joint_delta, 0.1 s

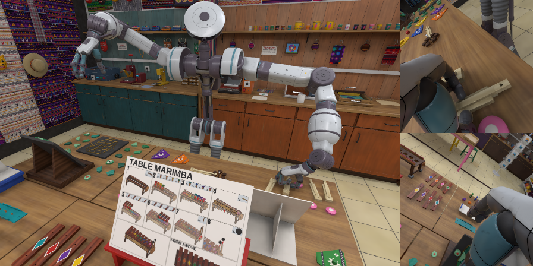R joints 9 117 14 118 98 -57 38, 558 -413 1378, 0 0 -100, 100 0 0, 119, tips 21 -14 152, 30 130 154, 6 130 155. L joints 52 88 -88 87 136 -57 -121, 339 614 799, -1 1 -100, 2 100 1, 11, tips 25 -36 132, 26 -79 134, 8 -54 88. Torso joints 559. Base. Camera 1330 492 1536, -84 -34 -43, -37 93 1

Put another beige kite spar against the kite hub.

R502498499500500499499500t500500500 L509523515532488493530489t501493498i501508498m500500496
